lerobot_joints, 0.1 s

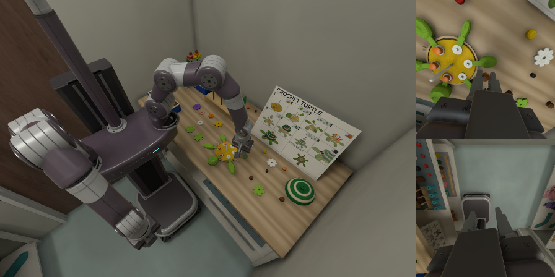R joints -10 14 43 93 0 29 0, 415 -124 122, 1 0 -100, 18 -98 0, 44. L joints 35 27 40 92 -15 19 86, 355 420 61, -1 10 -100, 96 29 2, 17. Torso joints 750. Base. Camera 668 -26 876, -49 37 -79, 65 76 -4
{"right_j1.pos": -10.2, "right_j2.pos": 14.3, "right_j3.pos": 43.0, "right_j4.pos": 92.7, "right_j5.pos": 0.1, "right_j6.pos": 29.4, "right_j7.pos": -0.1, "right_grip.pos": 46, "left_j1.pos": 35.2, "left_j2.pos": 27.4, "left_j3.pos": 39.5, "left_j4.pos": 92.0, "left_j5.pos": -15.2, "left_j6.pos": 19.1, "left_j7.pos": 86.0, "left_grip.pos": 18, "t1.pos": 750.0, "forward.pos": 0.0, "left.pos": 0.0, "turn_left.pos": 0.0}

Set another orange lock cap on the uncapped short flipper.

{"right_j1.pos": -10.2, "right_j2.pos": 14.4, "right_j3.pos": 43.0, "right_j4.pos": 92.7, "right_j5.pos": 0.1, "right_j6.pos": 29.3, "right_j7.pos": 0.0, "right_grip.pos": 46, "left_j1.pos": 37.6, "left_j2.pos": 23.0, "left_j3.pos": 43.5, "left_j4.pos": 95.1, "left_j5.pos": -19.1, "left_j6.pos": 17.5, "left_j7.pos": 97.1, "left_grip.pos": 0, "t1.pos": 750.0, "forward.pos": 0.0, "left.pos": 0.0, "turn_left.pos": 0.0}
